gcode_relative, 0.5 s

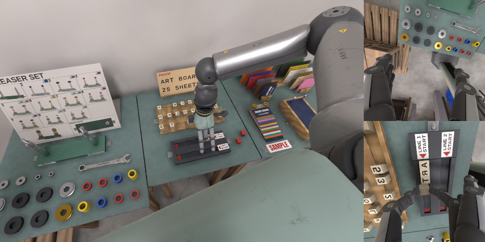R 412 -243 888, -8 0 -100, -98 16 8, 17, tips 0 -18 145, 23 86 142, 0 17 146, -23 81 144. L 347 444 1177, 0 0 -100, 0 -100 0, 126, tips 0 76 145, 23 -74 147, 0 -74 147, -23 -74 147. Base. Head -23 56. Camera 119 -27 1513, 51 -22 -83, -39 -92 0

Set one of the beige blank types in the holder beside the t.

T1 G91 G1 X-6.1 Y6.8 Z-0.3 A0.0 B0.0 C0.0 S1.7
